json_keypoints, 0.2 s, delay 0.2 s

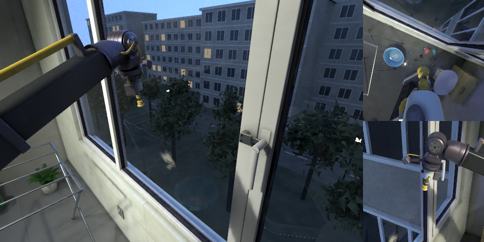R 555 721 1323, 15 16 -98, 95 -30 9, 40. Camera 610 103 1524, 12 91 -40, 99 -13 -2
{"arm": {"points": [537.2, 701.2, 1440.2, 526.2, 729.8, 1320.4, 583.2, 711.9, 1325.9]}}

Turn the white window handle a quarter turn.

{"arm": {"points": [560.8, 612.1, 1393.6, 577.5, 655.7, 1279.1, 632.2, 637.7, 1295.9]}}
